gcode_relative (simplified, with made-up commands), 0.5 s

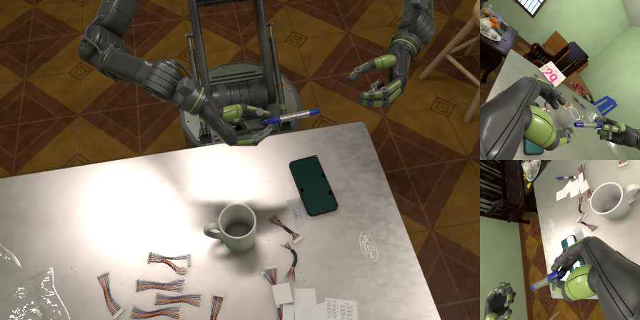R 604 -18 966, -10 98 -17, 77 -3 -63, 8, tips 15 35 124, 24 59 125, 6 58 126, -10 43 56, -22 42 51. L 562 192 978, 17 -98 -12, -99 -17 -1, 40, tips 15 -19 124, 23 -74 125, 6 -75 126, -10 -40 66, -21 -40 59. Camera 1113 -129 1689, -51 5 -86, 16 99 -4

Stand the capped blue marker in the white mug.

T1 G91 G1 X30.7 Y-21.6 Z5.2 A-17.5 B-8.3 C7.8 S0.0
T2 G91 G1 X0.8 Y4.6 Z0.4 A-0.1 B-0.4 C0.0 S40.3
